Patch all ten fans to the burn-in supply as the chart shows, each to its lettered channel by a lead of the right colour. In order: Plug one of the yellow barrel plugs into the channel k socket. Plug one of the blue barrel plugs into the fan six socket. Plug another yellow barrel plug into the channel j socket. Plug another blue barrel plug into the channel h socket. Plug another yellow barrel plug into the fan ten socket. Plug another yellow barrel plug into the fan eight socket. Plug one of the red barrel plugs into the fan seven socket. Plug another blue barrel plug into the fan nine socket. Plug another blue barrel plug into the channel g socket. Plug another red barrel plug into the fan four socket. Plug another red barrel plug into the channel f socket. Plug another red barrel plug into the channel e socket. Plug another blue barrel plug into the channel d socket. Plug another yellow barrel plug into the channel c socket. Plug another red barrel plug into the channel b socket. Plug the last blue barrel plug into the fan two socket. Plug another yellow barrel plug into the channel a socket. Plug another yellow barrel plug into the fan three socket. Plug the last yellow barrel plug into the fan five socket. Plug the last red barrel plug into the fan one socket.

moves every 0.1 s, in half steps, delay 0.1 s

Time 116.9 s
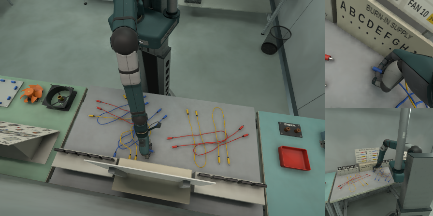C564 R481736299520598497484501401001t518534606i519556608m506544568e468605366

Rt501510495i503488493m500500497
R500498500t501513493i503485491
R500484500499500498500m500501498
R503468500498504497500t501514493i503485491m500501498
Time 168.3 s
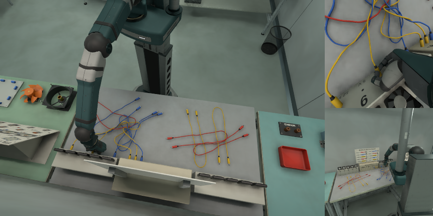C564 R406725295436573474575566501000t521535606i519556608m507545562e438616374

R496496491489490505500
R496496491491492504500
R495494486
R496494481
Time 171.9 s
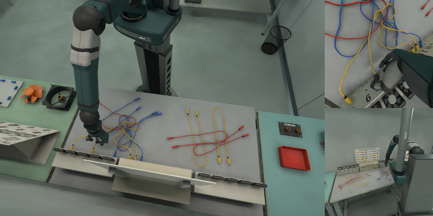C564 R409715308433570474574566486014t517526606i517568608m507543574e439593376

R478502567482576481500
R477504568481580479500
R475508569479580478500
R474510570478580476500
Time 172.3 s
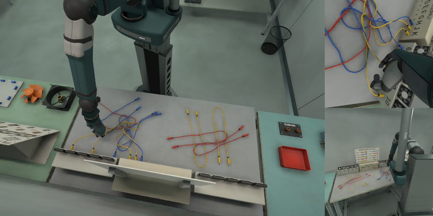C564 R404716325439579504557547433014t517526606i517568608m507543574e433583381

R474512570477580477500
R474512570475580476500
R472514571475580476500
R471516570474578474500
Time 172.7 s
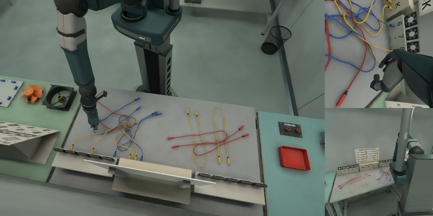C564 R400719341463591519512525404014t517526606i517568608m507543574e426581386

R472518571473576475500
R472520571471574476500
R474520567472570478500
R478520562475562478500
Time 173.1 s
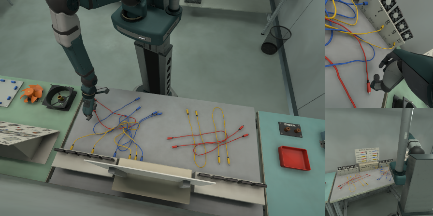C564 R395724356490599512461507408014t517526606i517568608m507543574e417582390

R481518553478552483500
R483516542482542488500
R487512534486530490500
R490508524490522493500
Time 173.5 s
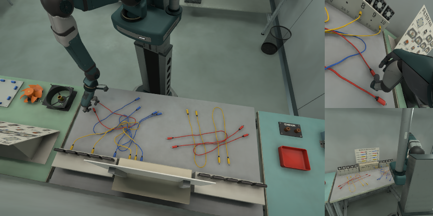C564 R393727364503600499434501425014t517526606i517568608m507543574e411586393

R494506516494514495500
R495506511496508498500
R496502505499504498500
hold
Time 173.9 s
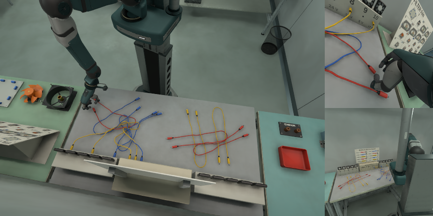C564 R392728367505600495428500430014t517526606i517568608m507543574e409588394

R500500500500500500500
R500500500
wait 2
R499510488
R500522476497498500500
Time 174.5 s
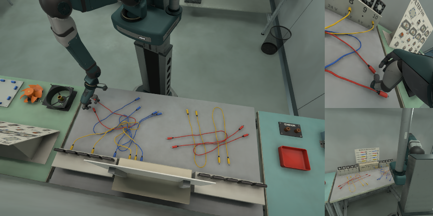C564 R392728366505600495428500431014t517526606i517568608m507543574e409589394

R500530473
R501534480
R499528488499500498500
R499518496
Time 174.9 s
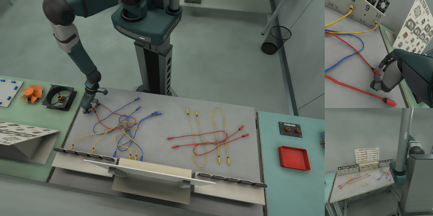C564 R392735361506600494429500430014t517526606i517568608m507543574e409595391

R500510500
hold
hold
Rt501505500i501495500
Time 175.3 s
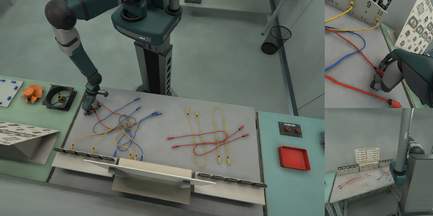C564 R392737361506600494429500430014t517526606i517568608m507543574e409597391

hold
Ri500495500
Rt500502500i500495500
Ri501495500
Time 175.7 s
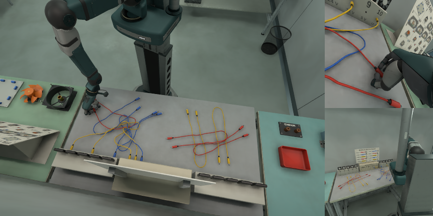C564 R392737361506600494428500430007t518531607i518562608m507543574e409597391

Rt500502500i501495500
Rt500503500i501495500
Rt500504500i500495500
Rt500500499i500499499
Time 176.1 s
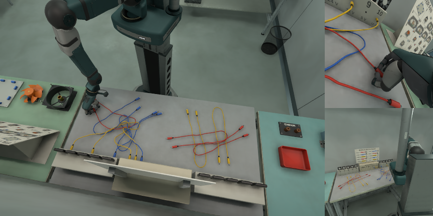C564 R392737361506600494428500430002t518533607i519557609m507543574e409597391

Rt500502497i500497497m500500498
Rt501505496i501495496m500500497
Rm500500497
R502500499t501506498i501494497m500500497
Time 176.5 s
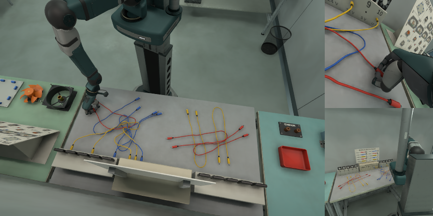C564 R392737361506600494428500430001t518534605i519556607m507543571e409597391

R508500494500498500500m500500497
R512498489500496500500m500500497
R514498485500494500500t500505498m500500497
R516498484500494500500
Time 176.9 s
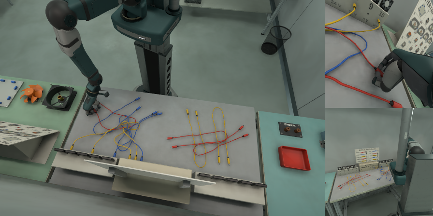C564 R393737360506600494430500429000t518534606i519556607m507543568e410597390

R512500486500496500500m500500497
R509498491500498500500
R505488497
R497476500i501494498m500501498
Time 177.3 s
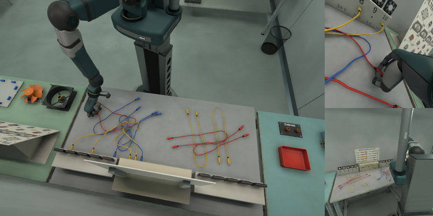C564 R396736357506600494432500427000t518534606i519556607m507543565e412596388

R481476501500504500500
R468482503500506500500
R464492501500506500500
R468500503500506500500
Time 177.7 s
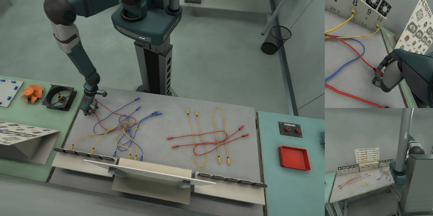C564 R390732357506600494429500429001t518534606i519556608m507544563e411592391

R475502503500506500500
R485502503
hold
R497500500
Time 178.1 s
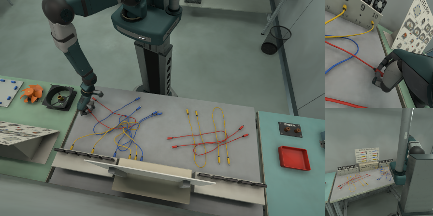C564 R387732358506600494428500431001t517534606i519556608m507544563e409593392

hold
hold
R500510500
R501520502t501504498i501496497
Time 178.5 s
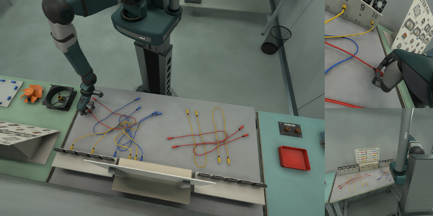C564 R387732358506600494428500431001t517534606i519556608m507544563e409593392

R501522502t501503499
R500518500i501497498m500501500
R498510501502494503500t500502499
R497502502509486509500m500500501
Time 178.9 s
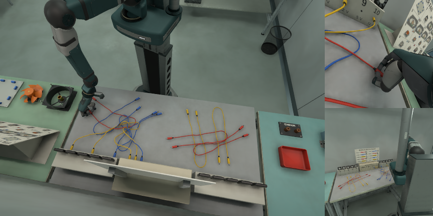C564 R387737358505600494429500430001t518534606i519556608m507545563e408597392

R495500503513474515500
R495500503517464520500t500501499
R493500505518458526500m500500501
R492500503516454530500
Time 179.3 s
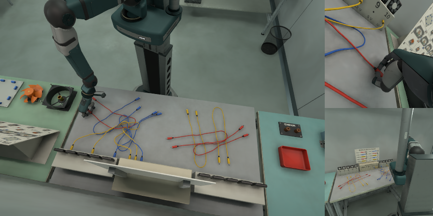C564 R385736359490599505448500414001t518534606i519556608m507545564e409596391

R492500503516454533500
R492500503514454537500m500500501
R492502503512456538500
R493502500512458538500
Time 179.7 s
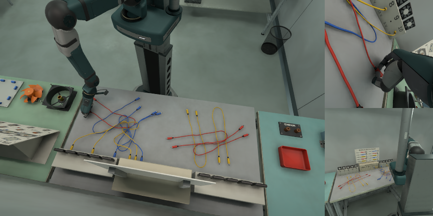C564 R382736360465593508476500403001t518534606i519556608m507545565e409597391

R493502500509464537500
R494502502505470535500
R496502501502478528500
R497502500501484522500
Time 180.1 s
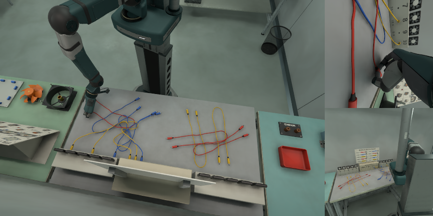C564 R380735360440580501501503400001t518534606i519556608m507545565e409601390

R497502500499490516500
R498502501500494510500
hold
hold
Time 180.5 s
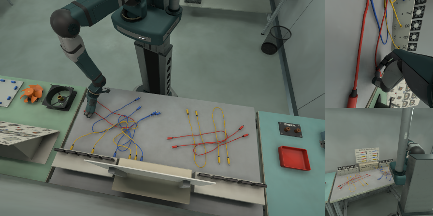C564 R380735359433574497508504400001t518534606i519557608m507545565e410604389

hold
Rt500505498i501493497m500499501
R498500501t500510496i502489494
R498486501t501513493i503486491m500500499
R503472498502498499500t501514493m500501498
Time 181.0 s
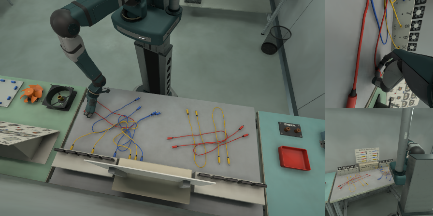C564 R380734359433574497508504400000t518534606i521556608m507544566e410603389

R513458481510488503500t502515493i501485491
R529452465516476506500m500500498
R547456445526464509500t501515492
R561464427534452510500
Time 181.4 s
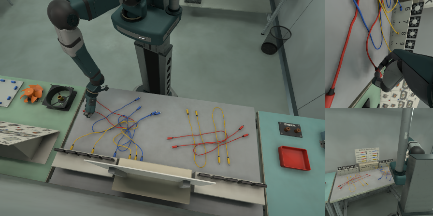C564 R386725352430571494524516404001t518534607i519555608m507545563e416592387

R567470418538446512500
R570476416539444514500
R572480415536442513500
R574482414535442515500
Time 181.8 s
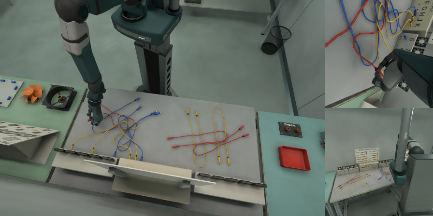C564 R400719334427567483557545431000t518534606i519555608m507544563e430584382

R575484413534440513500
R574488414534442513500
R569498417531444510500
R561506420526450509500
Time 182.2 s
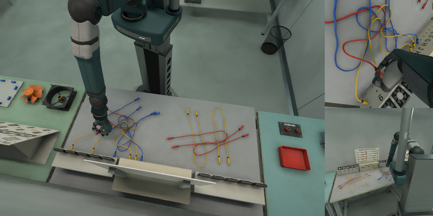C564 R415717315431566468573564474000t517534606i519555608m507544563e441586378

R544518430519464506500
R523528442512480504500
R508530455504490502500
R500526466
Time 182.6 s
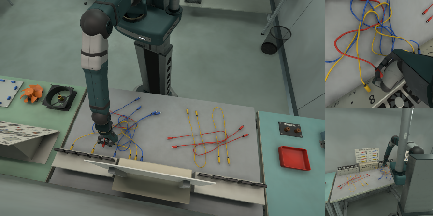C564 R421722302436567462574568495000t517534606i519555608m507544563e445598374

R499518478
R501512487500500500500
hold
hold
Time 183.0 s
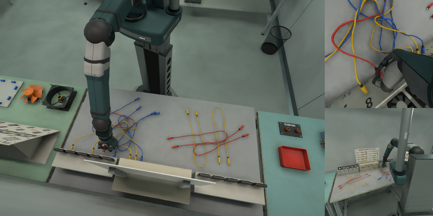C564 R420725298436567462574568495000t517534606i519555608m507544563e445603373

R500500500
hold
hold
R499500498505504497500
R499498496509510496500
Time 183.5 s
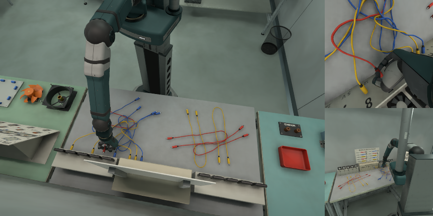C564 R420725298436568464574567495000t517534606i519555608m507544563e445603373

R500498493513512494500
R501498492515514494500
R501498492515512494500
R500498493511510495500
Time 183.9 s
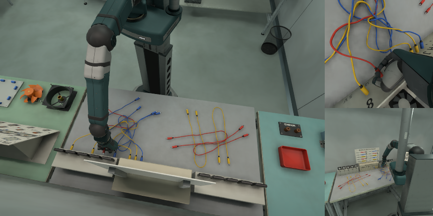C564 R421725297437574477577564495000t517535606i519555608m507544563e445609372

R500500493506506498500
R497500490
R498500487
R498498487
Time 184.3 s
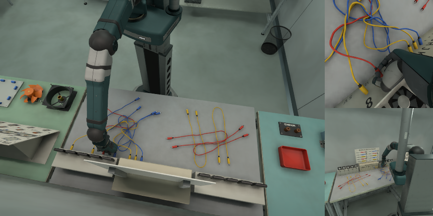C564 R420725295437575481577563495000t517535606i519555608m507544563e445613372

R497498490
R497496490
R497496490
hold
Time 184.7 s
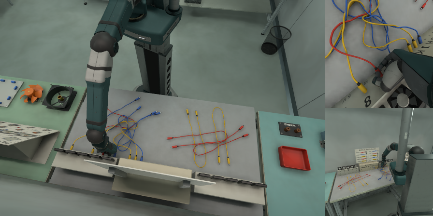C564 R420725294437576481577563495000t518535606i519555608m507544563e445616372

hold
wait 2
R500498493494496502500
R500498493490492503500
R501496492486490505500
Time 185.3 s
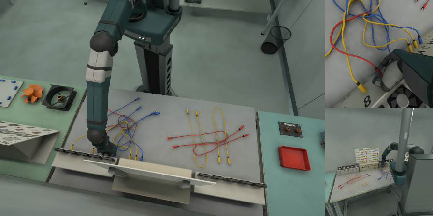C564 R420725294437574477577564495000t518535606i519555608m507544563e445613372

R500496490486488505500
R499494488487486506500
R500494486492484506500
R499494481495484506500
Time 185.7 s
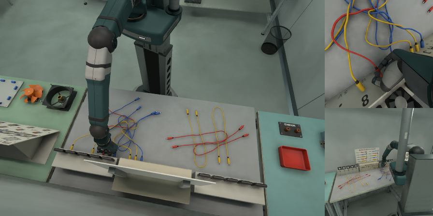C564 R420725293437569465574567498000t519535606i519555608m507544563e445609372

R499494481497484507500t500514493i503485489m500501500
R500492483499486506500
R499492481498490504500
hold
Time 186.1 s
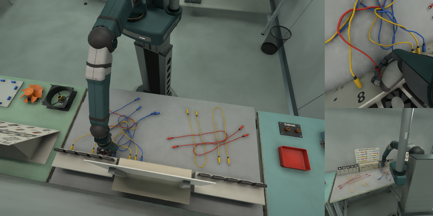C564 R420725291438567459572569505001t521535606i520555608m507545563e446610372

R497494485498498501500
hold
hold
R499494491
R500494497
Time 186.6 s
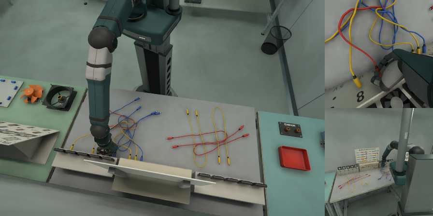C564 R420725291438567459572569505001t521535606i520555608m507545563e446610372

R501494502
R501494504
R501494504
Rt498511494i501488492
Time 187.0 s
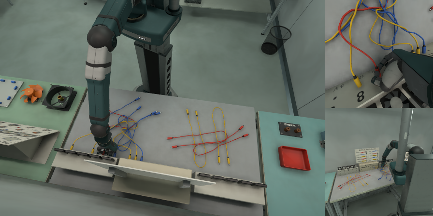C564 R420725292438567458572569505001t520534607i520555608m507545563e446608372

Rt500504498i501496497
Rt501499500i500501500
Rt501496501i499503500
R498498501t501495501i500504500
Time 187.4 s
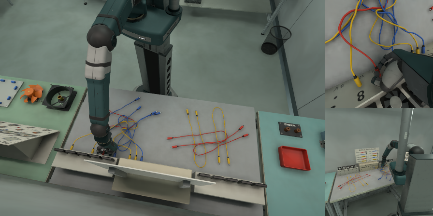C564 R420724292438567458572569505004t520533607i520558609m507545563e446607372

Ri499503499
Rt500500499
hold
Rt498502499i499502500m500499504
Ri499502500m500498507
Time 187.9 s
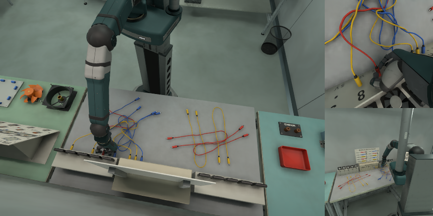C564 R420724292438567458572569505007t521531607i519561608m507545563e445607372

Rt498501500m500498507
R501498502m499500506
R509492509t499500500m499500504
R515482518500498500500t499494501i499505500m500500503
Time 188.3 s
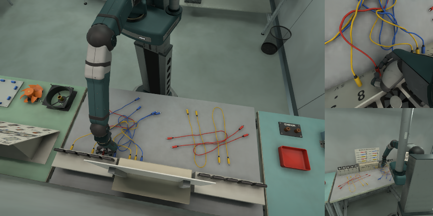C564 R420724292438567458572569505006t519532607i518562608m507543571e445607372

R521474529t499494501m500500502
R522468538
R526466555495508496500t499499499i499503500
R532468573490520493500i500501500
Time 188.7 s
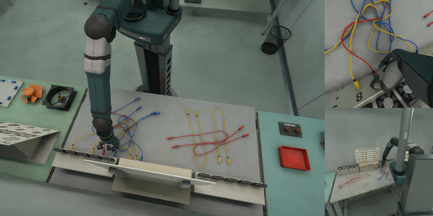C564 R425718299439566457572569504014t518526608i518567608m506543574e448592374

R542482590484536487500
R551496603476548480500
R556508610473552475500
R556514610473552472500
